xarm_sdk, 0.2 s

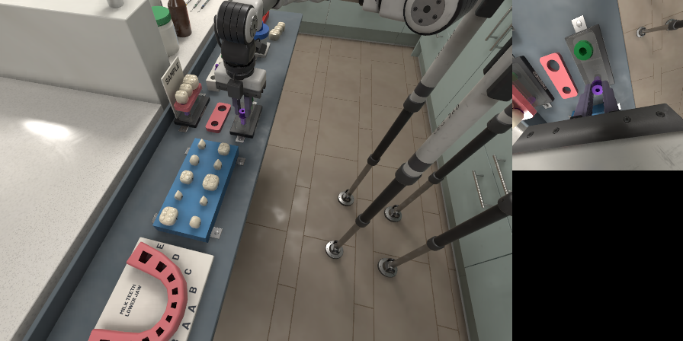R 597 227 933, 0 0 -100, -100 -5 0, 18. Base. Camera 378 669 1403, 21 -50 -84, -93 -37 -1
arm.set_servo_cartesian([596.7, 226.7, 932.8, -179.9, 0.2, -87.4])
arm.set_gripper_position(136)
base.move(0.0, 0.0, 0.0)

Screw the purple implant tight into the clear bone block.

arm.set_servo_cartesian([597.0, 227.7, 933.0, -179.9, 0.1, -116.3])
arm.set_gripper_position(64)
